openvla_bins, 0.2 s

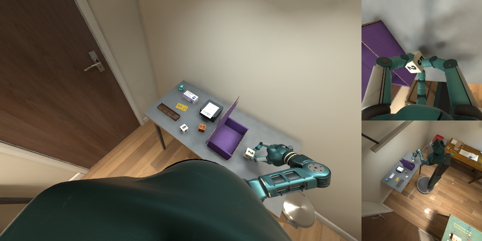R 404 191 651, -33 30 90, -15 92 -36, 28, tips 0 -29 152, 7 4 145, -26 15 152. Base. Head 21 57. Camera 1514, 0 -55 -84

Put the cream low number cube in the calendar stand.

139 92 111 124 134 114 23 128 128 128 128 128 128 128 128 128 128 128 128 128 128
